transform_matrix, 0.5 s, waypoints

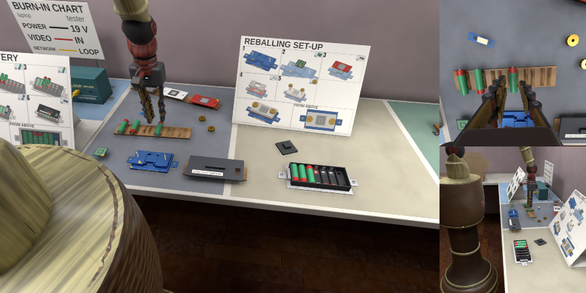R 548 155 75, 0 0 -100, 33 -94 0, 26. Base. Camera 19 -302 569, 67 28 -69, 41 -91 2
matrix: 0.944 0.329 0.000 0.548 0.329 -0.944 0.003 0.155 0.001 -0.002 -1.000 0.075; gripper: 0.026
base: 0.000 0.000 0.000

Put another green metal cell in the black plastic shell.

matrix: 0.944 0.330 0.000 0.548 0.330 -0.944 0.002 0.154 0.001 -0.002 -1.000 0.036
